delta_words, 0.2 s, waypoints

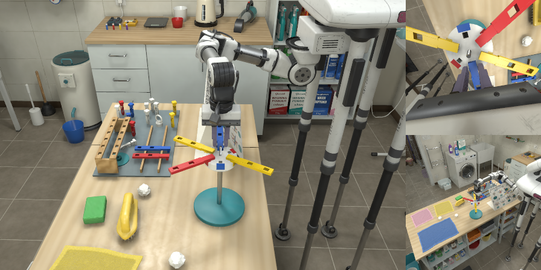R 48 636 888, 0 100 0, -100 0 2, 23. Base. Camera 1741, 0 57 82, 100 1 0

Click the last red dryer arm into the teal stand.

R right 1 up 23 B500500500
